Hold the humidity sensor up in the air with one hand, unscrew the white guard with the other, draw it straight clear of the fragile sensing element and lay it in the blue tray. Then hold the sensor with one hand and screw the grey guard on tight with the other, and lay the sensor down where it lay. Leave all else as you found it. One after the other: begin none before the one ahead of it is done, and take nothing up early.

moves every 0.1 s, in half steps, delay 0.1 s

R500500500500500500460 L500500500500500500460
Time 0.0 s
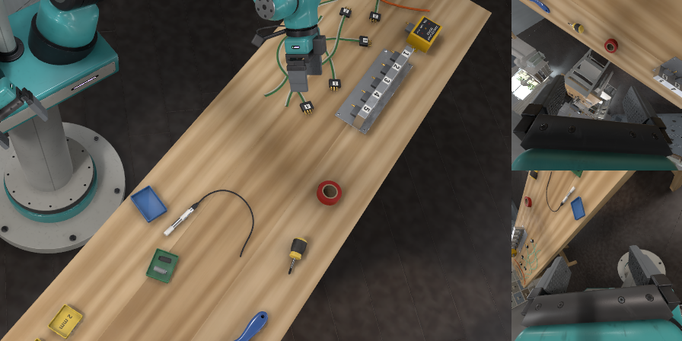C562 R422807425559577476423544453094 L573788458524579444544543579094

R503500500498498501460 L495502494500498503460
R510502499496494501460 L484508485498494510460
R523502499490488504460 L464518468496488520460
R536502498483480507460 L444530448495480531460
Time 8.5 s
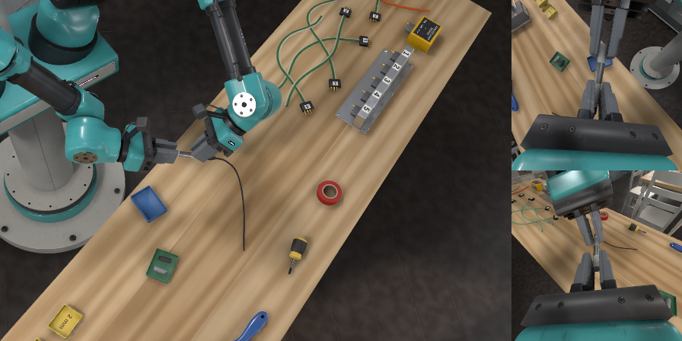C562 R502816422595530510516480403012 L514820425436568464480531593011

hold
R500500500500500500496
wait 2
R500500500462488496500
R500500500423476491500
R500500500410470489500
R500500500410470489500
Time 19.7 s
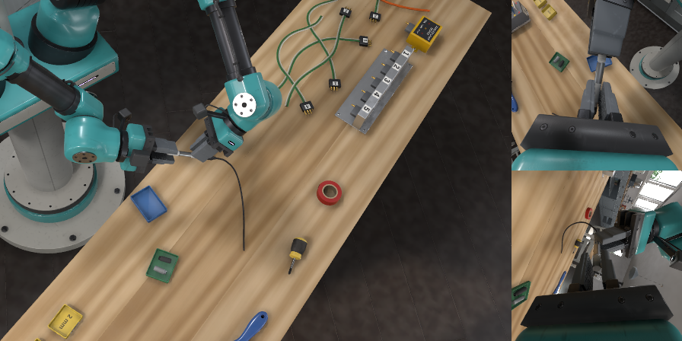C562 R501815422595530510525410537016 L514820425436568464481531593011

R501500502598532512500
R500500500598532512500
R500500500596532512500
R500500500598532512500
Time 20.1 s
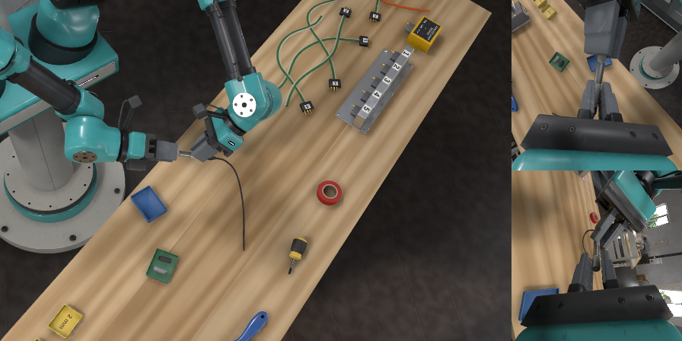C562 R502815422595530509531414460016 L514820425436568464481531593011

R500500500597532510500
R500500500598534512500
R500500500587528511500
R500500500551516506500
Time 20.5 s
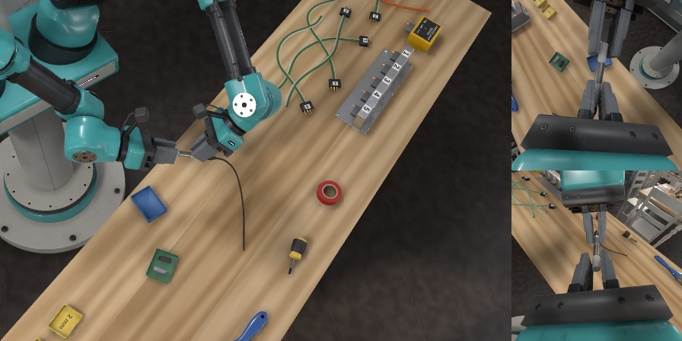C562 R502815422595530509519467408016 L514820425436568464481531593011

hold
hold
R500500500500500500493
hold
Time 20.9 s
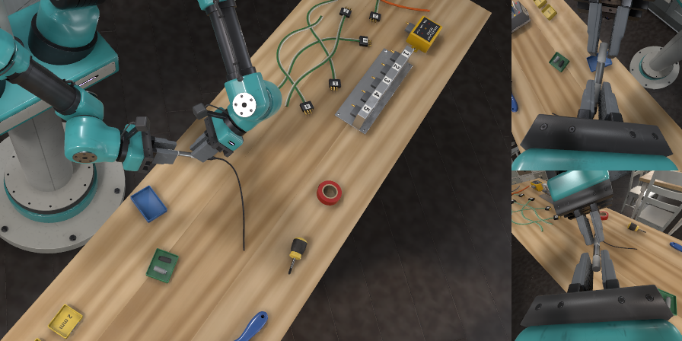C562 R502815422595530510516481403016 L514820425436568464481531593011

hold
R500500500499500498496
hold
R500500500500500500496
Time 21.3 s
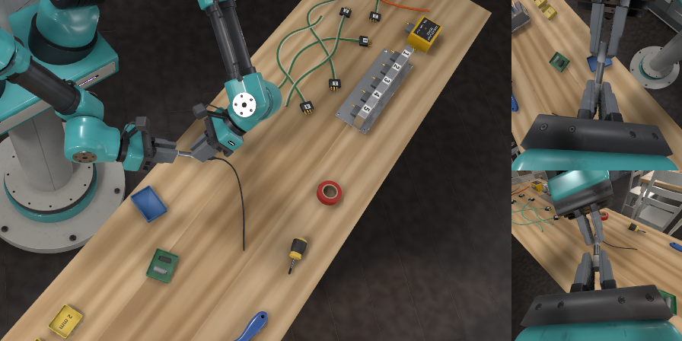C562 R501815422595530509516480403011 L514820425436568464481531593011

R500500500489496499500
R500500500451484495500
R500500500417472491500
R500500500404468488500
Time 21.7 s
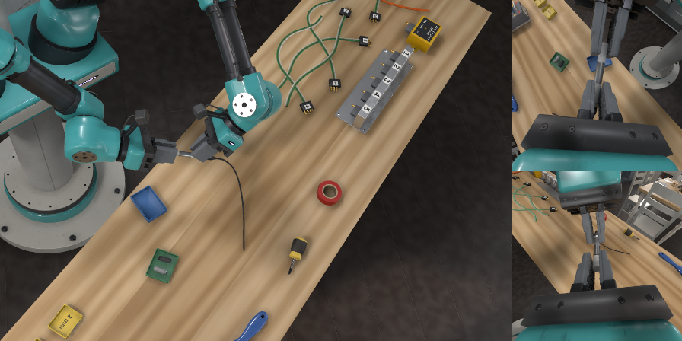C562 R501815422595530509522456413011 L514820425436568464481531593011

R500500500402468488500
R500500500402468488500
R500500500402466488500
R500500500402466488500
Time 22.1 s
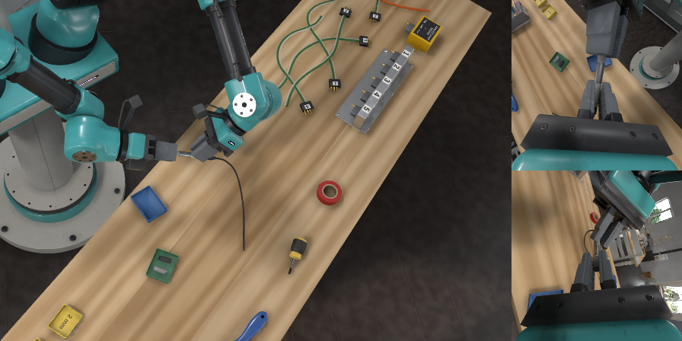C562 R501815422595530509531409472011 L514820425436568464481531593011

R500500500403468490500
R500500500402468488500
R500500500404468488500
R500500500403468490500
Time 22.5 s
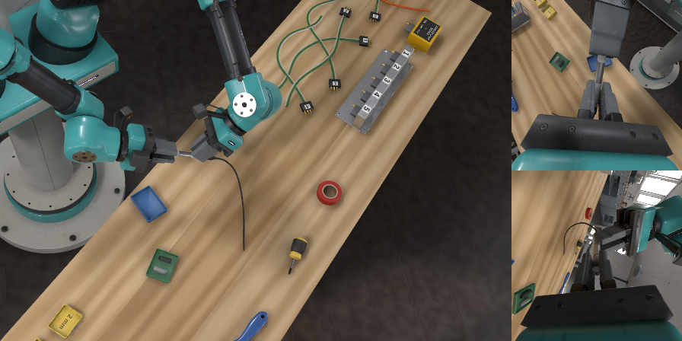C562 R501815422595530509522415548011 L514820425436568464481531593011

R500500500402466488500
R500500500402466488500
R499500498402468488500
R500498500402468488500
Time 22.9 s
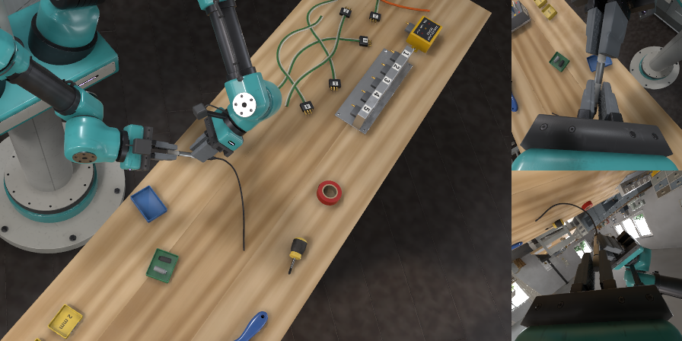C562 R501815422595530510500470596011 L514820425436568464480531593011

R500500500400466489500
R500500500402466488500
R499500498402468488500
R500500500400468487500
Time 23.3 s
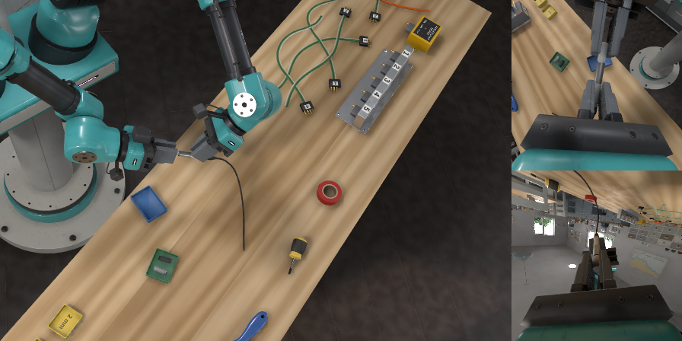C562 R501815422595530510477544587011 L514820425436568464480531593011

R500500500402468488500
R500500500404468488500
R500498500402466488500
R500500500402466488500
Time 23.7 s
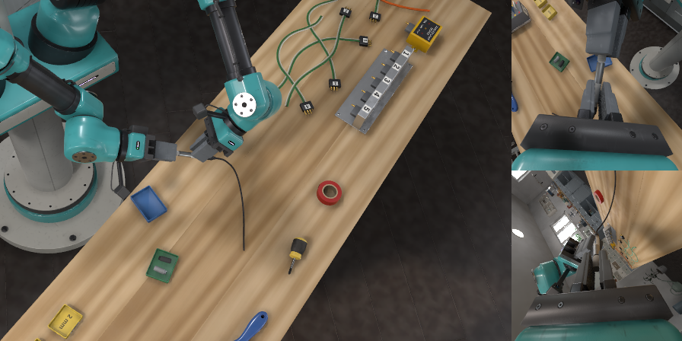C562 R501815422595530509469591527011 L514820425436568464480531593011

R500500500402468488500
R497500500404468488500
R497500500402468488500
R500500500402466488500
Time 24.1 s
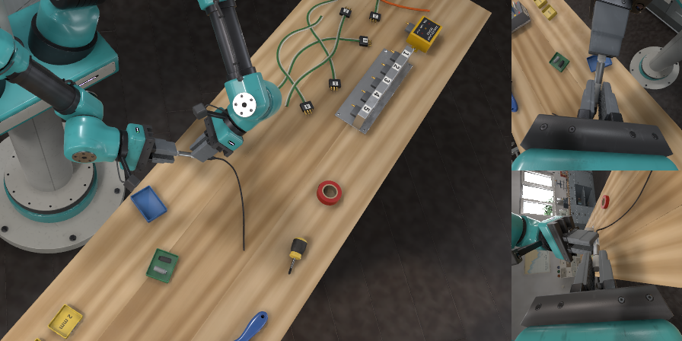C562 R501815422595530509478584451011 L513820425436568464480531593011

R500500500404468488500
R499500498404468488500
R500500500437478492500
R500500500476492497500
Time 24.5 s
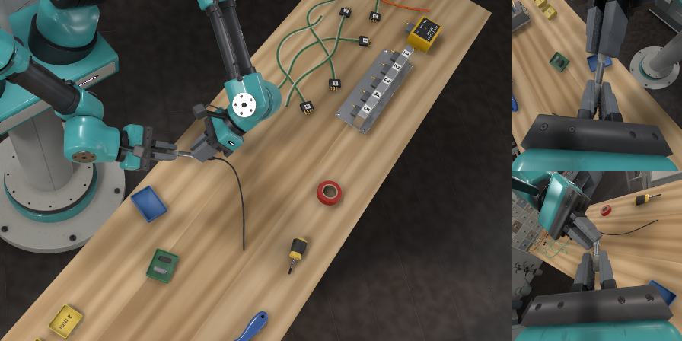C562 R501815422595530509499531405011 L513821425436568464480531593011

R500500500494498500500
hold
R499500498500500500510
R497500500501500502505
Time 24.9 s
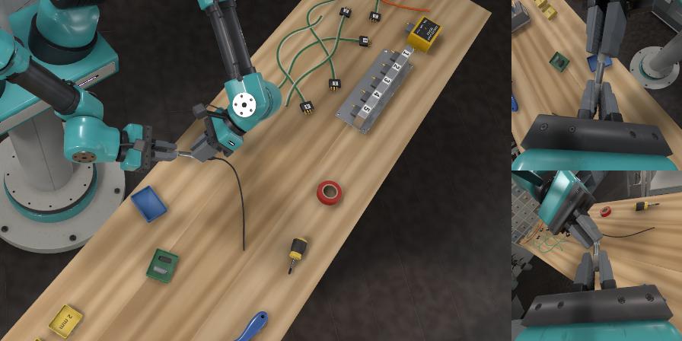C562 R501815422595530509501526403011 L514820425436568464480531593011

hold
hold
R503500500503502500500
R502500499532512503500
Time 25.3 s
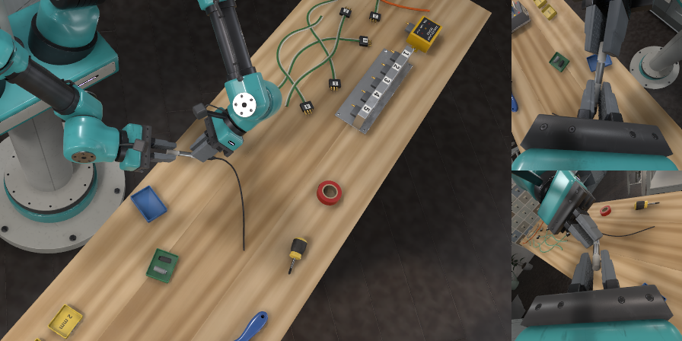C562 R501815422595530510501527404016 L514820425436568464481531593011

R500500500572524509500
R498500501593530512500
R500500500598532512500
R500500500598534512500
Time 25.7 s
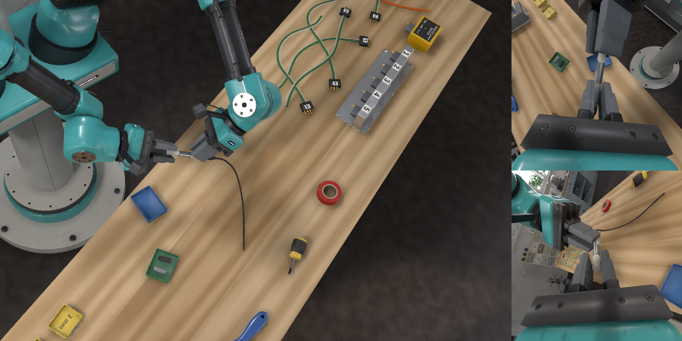C562 R501815422595530510484572433016 L514820425436568464481531593011

R500500500597534510500
R500500500598532512500
R500500500598532512500
R500498500596532512500
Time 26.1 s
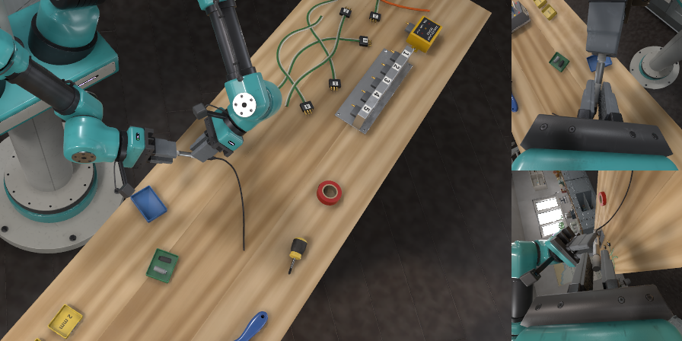C562 R501815422595530510469595505016 L514820425436568464481531593011

R501500502596532512500
R500500500598532512500
R500500500598532512500
R500500500598532512500
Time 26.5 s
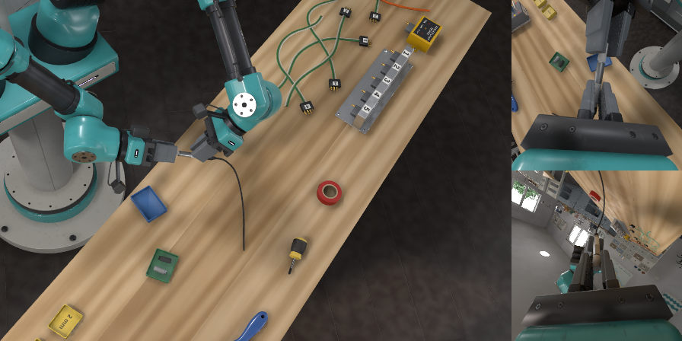C562 R501815422595530510473562574016 L514820425436568464481531593011

R500500500598532512500
R500500500598532512500
R502500499598534512500
R502500499597532513500
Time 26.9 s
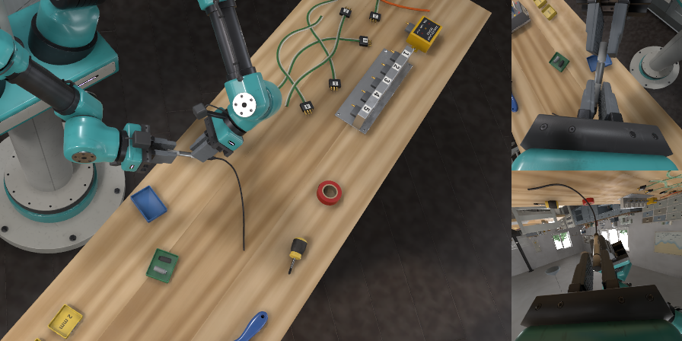C562 R501815422595530510492492599016 L514820425436568464481531593011

R500500500598532512500
R500500500597532510500
R500500500598532512500
R500500500598532512500
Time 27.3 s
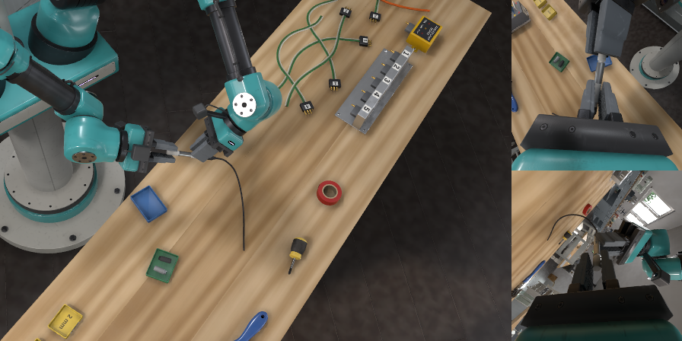C562 R501815422595530510516427566016 L514820425436568464481531593011

R500500500597532513500
R500500500598532512500
R500500500598534512500
R500500500598534512500
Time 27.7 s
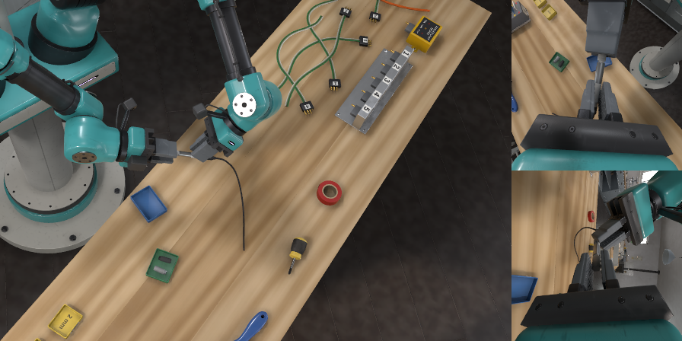C562 R501815422595530510531405494016 L514820425436568464481531593011

R501500502596532512500
R500500500598532512500
R500500500598532512500
R500500500598532512500
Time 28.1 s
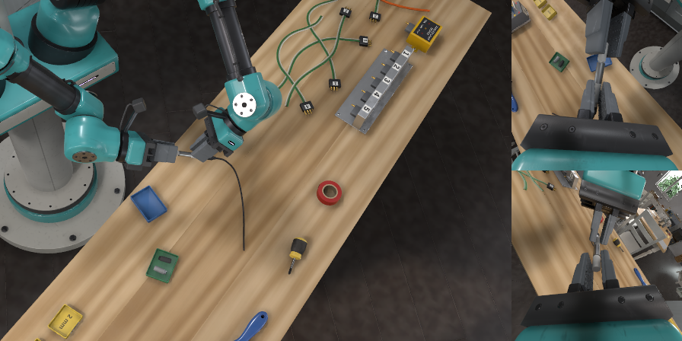C562 R501815422595530509527439425016 L514820425436568464481531593011

R500500500580526509500
R500500500541514504500
hold
R500500500500500500500
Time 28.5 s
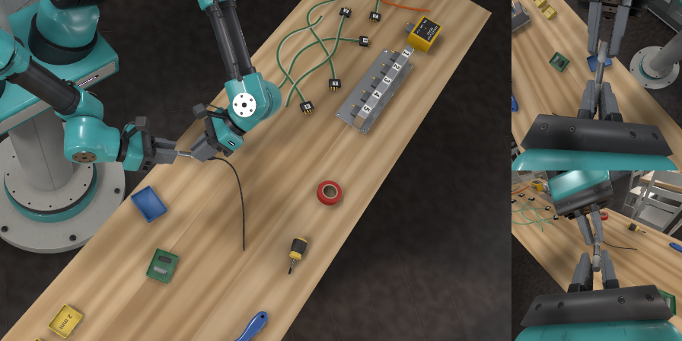C562 R501815422595530510516481403016 L514820425436568464481531593011

R500500500500500500493
hold
hold
R500500500500500500496
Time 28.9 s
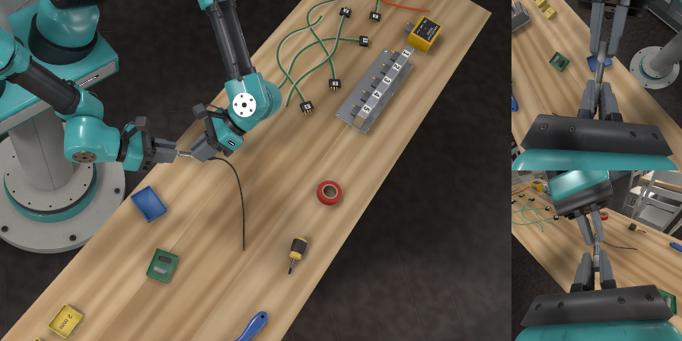C562 R501815422595530510516481403011 L514820425436568464481531593011

hold
R500500500500500500496
R500500500480494499500
R500500500441480493500
R500500500413470489500
R500500500404468488500
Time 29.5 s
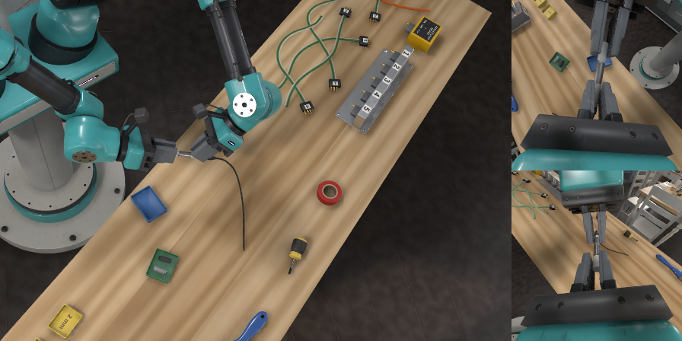C562 R501815422595530509523453415011 L514820425436568464480531593011

R500500500402468488500
R500500500402466488500
R500500500402466488500
R500500500403468490500
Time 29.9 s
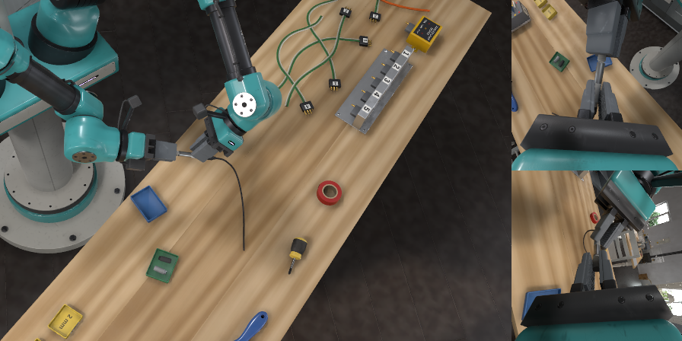C562 R501815422595530509531408476011 L514820425436568464480531593011

R500500500402468488500
R500500500402466488500
R500500500403468490500
R500498500402468488500
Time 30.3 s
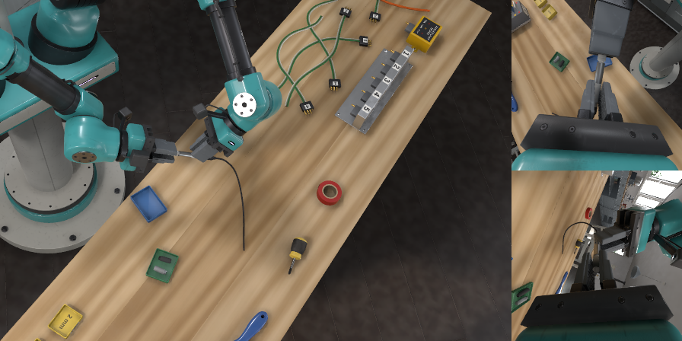C562 R501815422595530509521417551011 L514820425436568464480531593011

R500500500402466488500
R499500498403466490500
R500500500402468488500
R500500500402468488500
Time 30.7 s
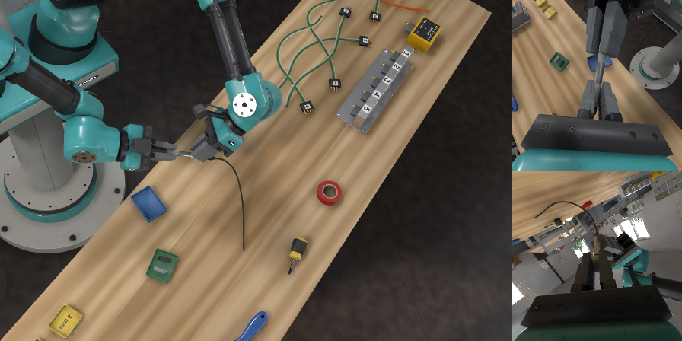C562 R501815422595530510498475597011 L514820425436568464480531593011

R500500500402468488500
R498498501402466488500
R498498501404468488500
R500500500404468488500 L500500500
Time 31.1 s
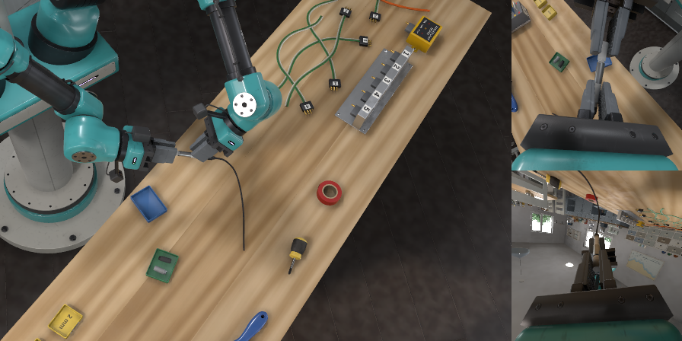C562 R501815422595530509477547585011 L513820425436568464481531593011

R500500500402466488500
R499500498402466488500
R498500501402466488500
R498500501402468488500
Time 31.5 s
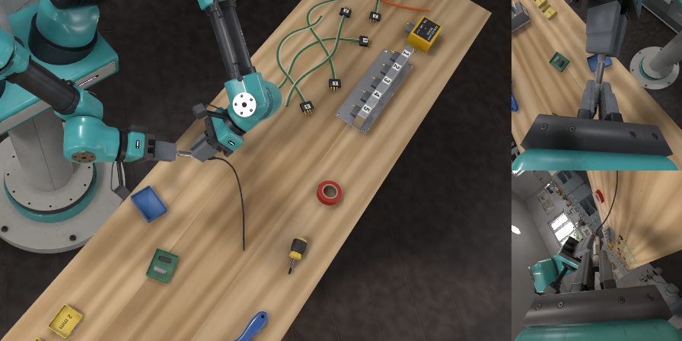C562 R501815422595530509469592523011 L513820425436568464480531593011

R500500500402468488500
R500500500402466488500
R500500500402466488500
R498500501402468488500
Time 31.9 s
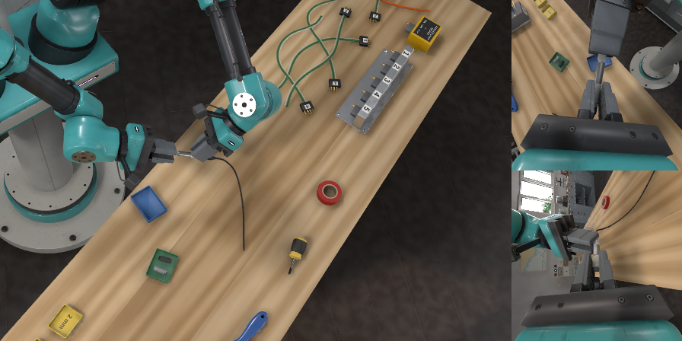C562 R501815422595530509479582447011 L513820425436568464481531593011

R497500500402468488500
R499500498409470490500
R500500500444480494500
hold
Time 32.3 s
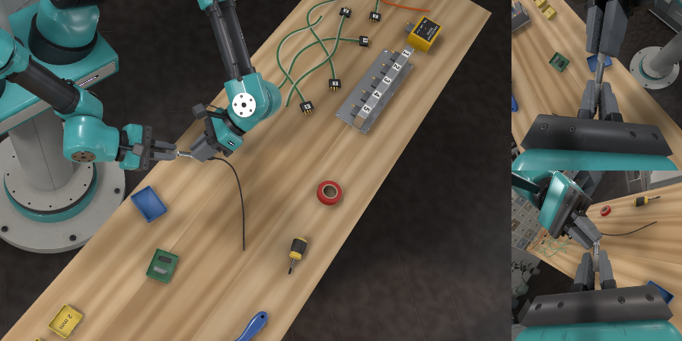C562 R501815422595530509500530405011 L513820425436568464481531593011

R500500500497498500500
hold
R499500498500500500510
R498500501500500500505
hold
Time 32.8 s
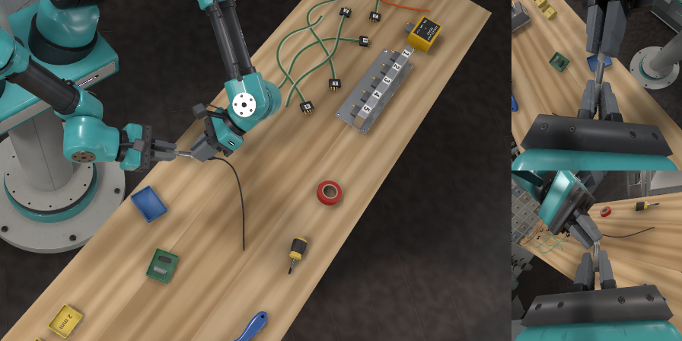C562 R501815422595530509501526404014 L513820425436568464481531593011

R500498500
R502500499507502502500
R500500500542514505500
R500500500577526509500
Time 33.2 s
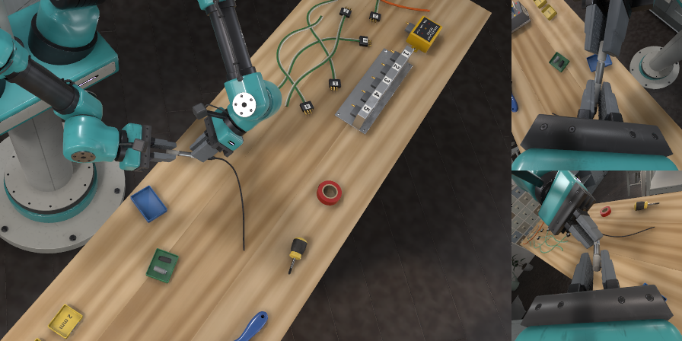C562 R501815422595530509501528404016 L514820425436568464481531593011

R500500500596532512500
R500500500598532512500
R500500500597532510500
R500500500598532512500
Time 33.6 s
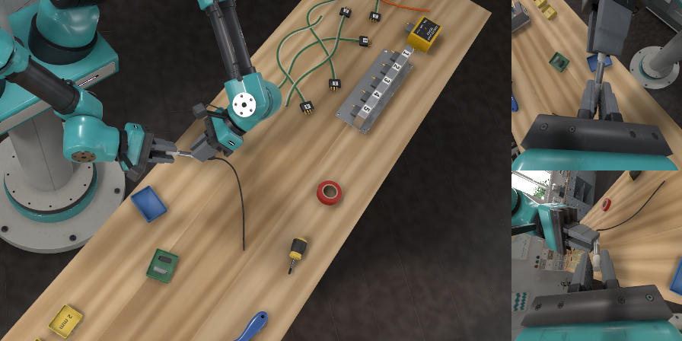C562 R501815422595530510480580444016 L514820425436568464481531593011

R500500500597532513500
R500500500597532513500
R500500500598532512500
R500500500598534512500
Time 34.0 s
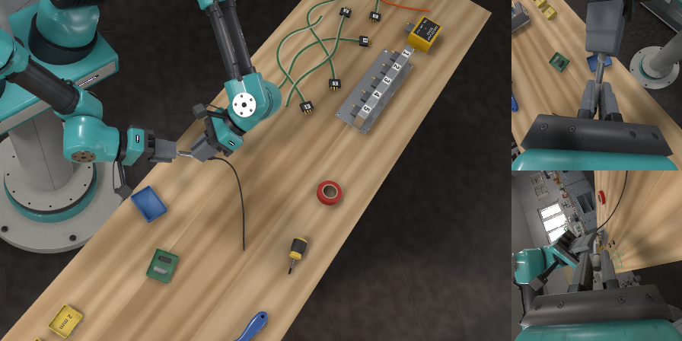C562 R501815422595530510468593518016 L513820425436568464481531593011

R500500500598534512500
R500500500598532512500
R500500500598532512500
R500500500598532512500
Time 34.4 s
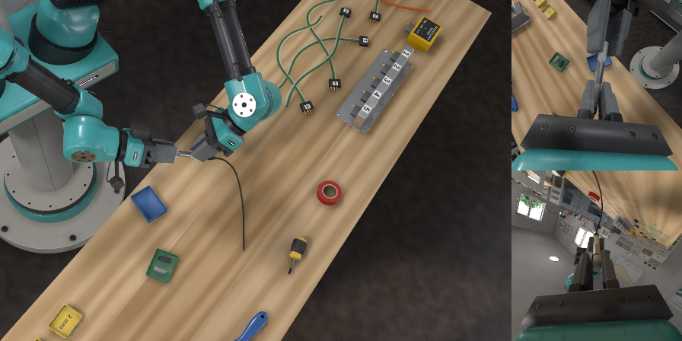C562 R501815422595530509476551582016 L513820425436568464481531593011

R500500500598532512500
R502500499598532512500
R500500500598534512500
R500500500598532512500
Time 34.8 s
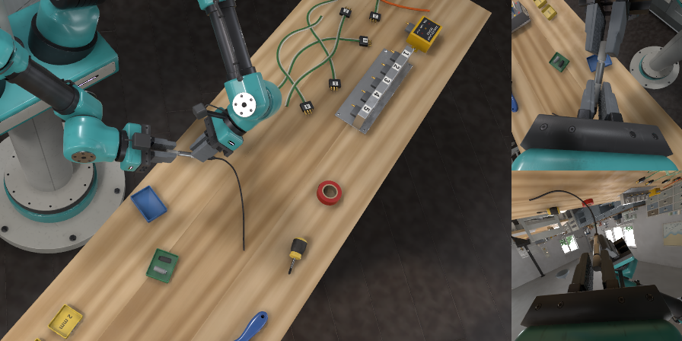C562 R501815422595530510497479598016 L513820425436568464481531593011

R500500500598532512500
R502500499598532512500
R500500500598532512500
R500500500597532513500
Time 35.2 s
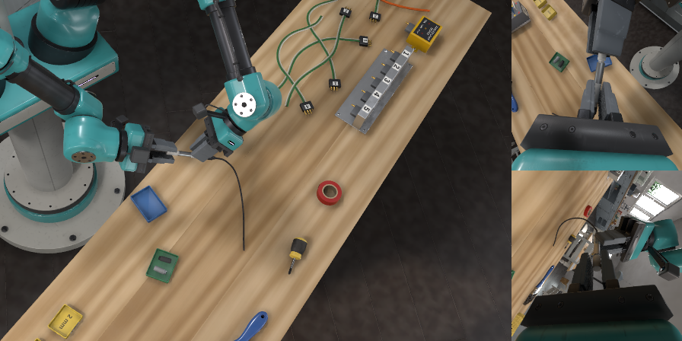C562 R501815422595530510520419555016 L513820425436568464481531593011

R500500500597532513500
R500500500597532510500
R500500500598534512500
R500500500598534512500
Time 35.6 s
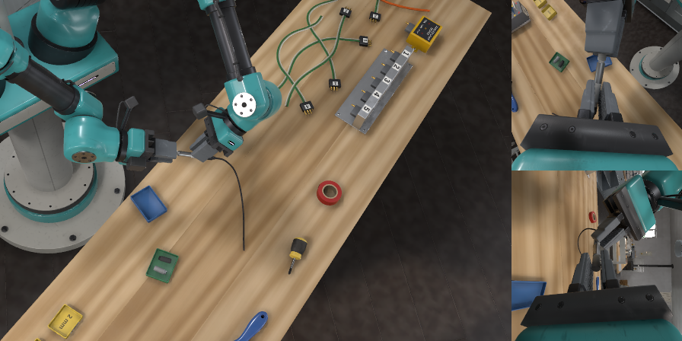C562 R501815422595530510531407481016 L513820425436568464481531593011

R500500500598532512500
R500500500600532511500
R500500500598532512500
R500500500572524509500
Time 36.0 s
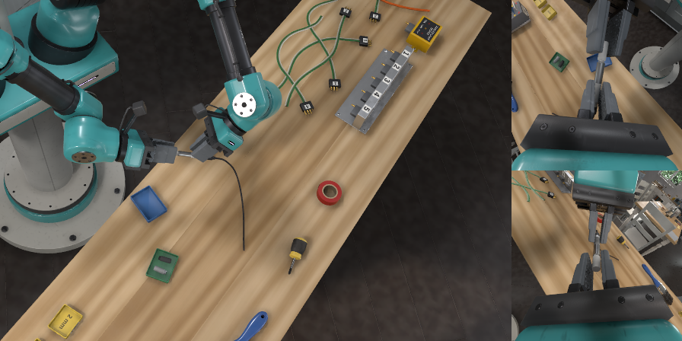C562 R501815422595530510524450417016 L513820425436568464481531593011

R500500500532512503500
hold
R500500500500500500493
hold
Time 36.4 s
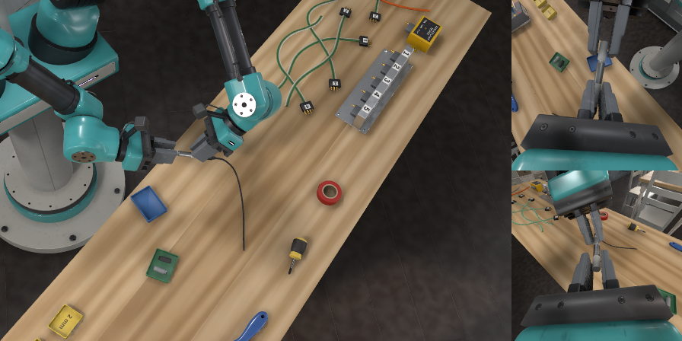C562 R501815422595530509515481403016 L514820425436568464481531593011

hold
R500500500500500500496
hold
R500500500500500500496
hold
R500500500473490497500
R500500500432478493500
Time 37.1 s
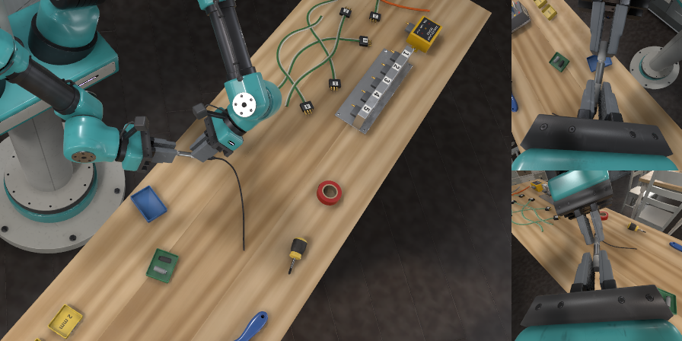C562 R501815422595530509516481403011 L513820425436568464481531593011

R500500500409470490500
R500500500404468488500
R500500500402466488500
R500500500402466488500
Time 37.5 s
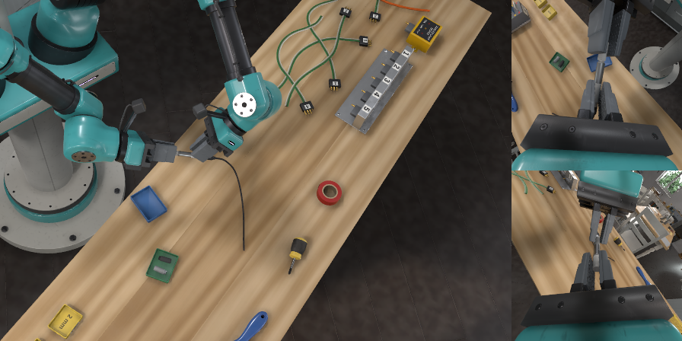C562 R501815422595530509529429436011 L514820425436568464480531593011

R500500500402466488500
R500500500404468488500
R500500500402468488500
R500500500402468488500
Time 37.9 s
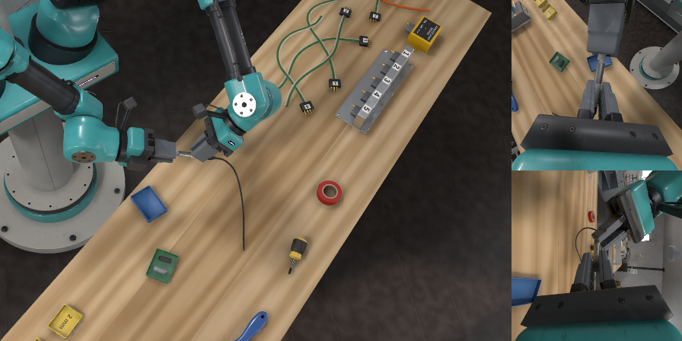C562 R501815422595530509529405509011 L514820425436568464480531593011

R500500500402466488500
R500500500400466489500
R499500498400468489500
R500498500402468488500
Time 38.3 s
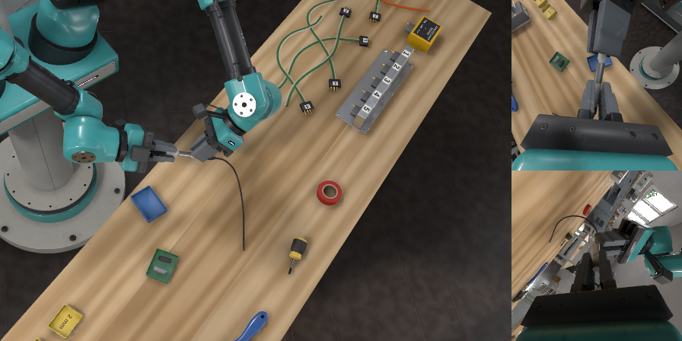C562 R501815422595530509512437577011 L514820425436568464480531593011

R500500500403468490500
R498500501402468488500
R497500500402466488500
R499498498403466490500
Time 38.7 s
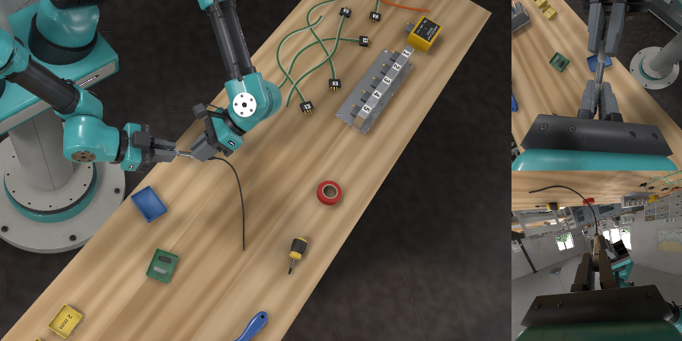C562 R501815422595530509488507599011 L513820425436568464481531593011

R500498500402468488500
R498500501403468487500
R497500500404468488500
R497500500402466488500
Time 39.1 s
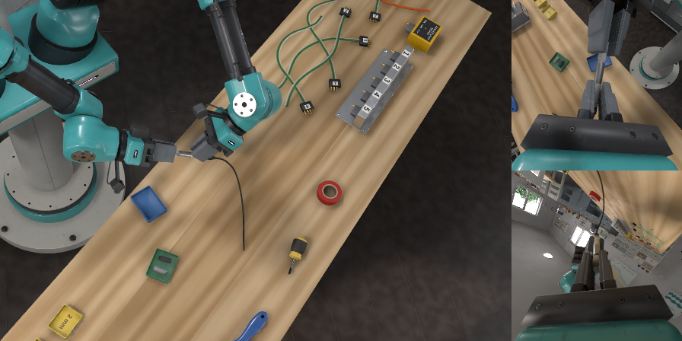C562 R501815422595530509471572563011 L513820425436568464481531593011

R500498500403466490500
R500500500402466488500
R497500500403468487500
R497500500402468488500
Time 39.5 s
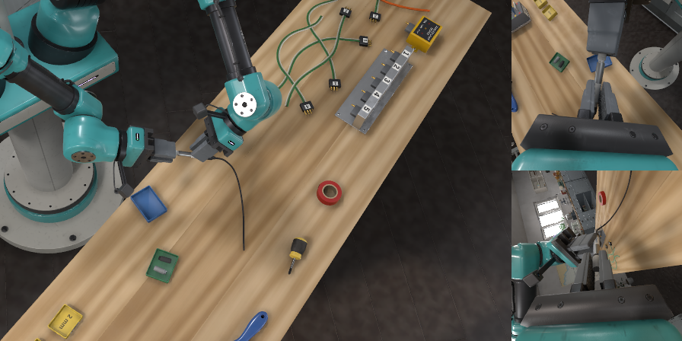C562 R501815422595530510471595490011 L513820425436568464480531593011

R497498500402468488500
R500498500402468488500
R500500500404468488500
R500500500414470490500
